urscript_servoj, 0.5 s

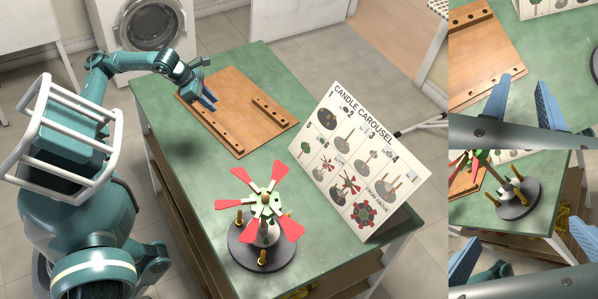R joints -29 53 67 126 -63 84 -11, 318 -363 215, 57 65 -50, 58 -75 -31, 110. L joints 81 78 -54 123 -93 79 27, 452 294 235, 59 -22 -78, -33 -94 1, 32. Torso joints 339. Base. Camera 224 -644 1180, 17 61 -77, 96 -27 0
servoj([-0.5124, 0.9234, 1.1662, 2.2072, -1.1009, 1.4603, -0.2005]) # right
rq_move(0) # right
servoj([1.4058, 1.3537, -0.9338, 2.1529, -1.6308, 1.3754, 0.4658]) # left
rq_move(182) # left
set_torso([0.339])
set_base([0.000, 0.000, 0.0000])

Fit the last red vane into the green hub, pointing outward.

servoj([-0.5127, 0.9237, 1.1665, 2.2079, -1.1018, 1.4600, -0.1998]) # right
servoj([1.2134, 1.7347, -1.0307, 2.1050, -1.7042, 1.0827, 0.4649]) # left
